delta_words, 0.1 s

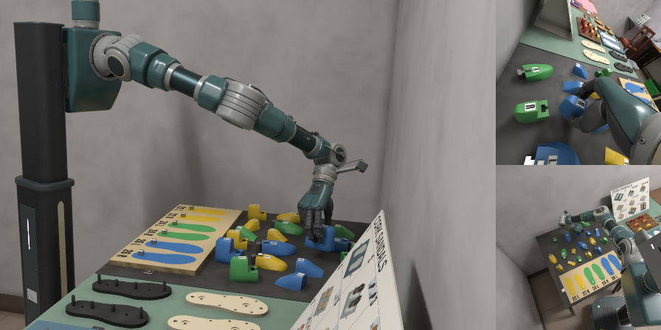R 210 442 1210, 13 99 -10, -59 0 -81, 35, tips 15 21 124, 24 71 125, 7 72 125, -10 40 60, -21 39 54. Base. Camera 511, 1 21 98, 100 -4 0

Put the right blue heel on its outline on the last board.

R left 10 up 40 away 13 ccw 8 close 15t502526493i499489497m499487496r500501499l500500499 B500500500
